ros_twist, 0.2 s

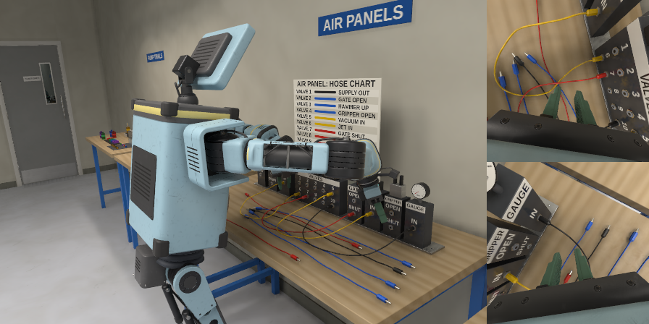R 494 -428 982, 25 -27 -93, -73 -68 1, 26. L 463 48 982, 24 30 -92, 89 -45 9, 27. Base. Camera -471 -1133 1471, 51 82 -24, 84 -54 -5

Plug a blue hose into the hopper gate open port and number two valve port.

right_twist: {linear: {x: -0.003, y: -0.085, z: -0.011}, angular: {x: -0.02, y: 0.00, z: -0.53}}
right_gripper: {position: 0.026}
left_twist: {linear: {x: -0.049, y: 0.091, z: -0.026}, angular: {x: -0.01, y: 0.05, z: 0.69}}
left_gripper: {position: 0.027}
cmd_vel: {linear: {x: 0.000, y: 0.000}, angular: {z: 0.00}}
